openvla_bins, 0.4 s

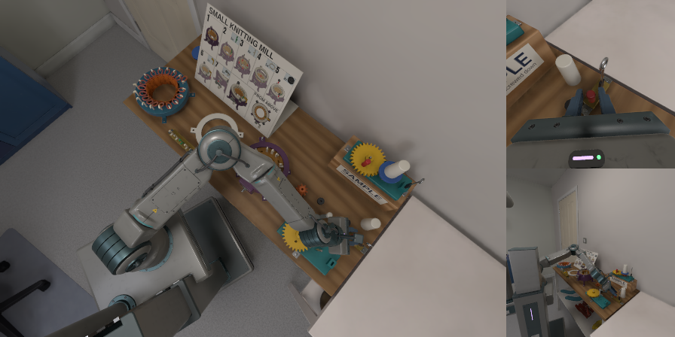R 337 229 845, 74 22 64, -5 96 -26, 28. Base. Camera 937, -2 -27 -96

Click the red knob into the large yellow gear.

129 129 130 128 128 128 66 128 128 128
